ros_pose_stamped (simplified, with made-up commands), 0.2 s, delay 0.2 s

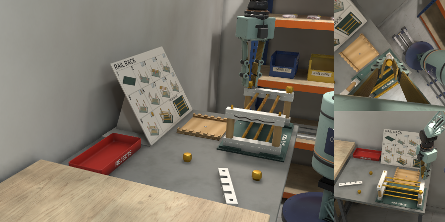R 448 -279 970, 0 0 -100, -90 43 0, 26. Base. Camera 1700 452 1316, -69 -65 -32, -69 72 3
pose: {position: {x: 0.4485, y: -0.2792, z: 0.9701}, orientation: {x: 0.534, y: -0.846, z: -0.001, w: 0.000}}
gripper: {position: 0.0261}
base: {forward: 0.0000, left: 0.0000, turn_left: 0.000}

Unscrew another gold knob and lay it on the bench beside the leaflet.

pose: {position: {x: 0.4488, y: -0.2791, z: 0.9708}, orientation: {x: 0.784, y: -0.621, z: -0.001, w: 0.001}}
gripper: {position: 0.0146}
base: {forward: 0.0000, left: 0.0002, turn_left: 0.000}
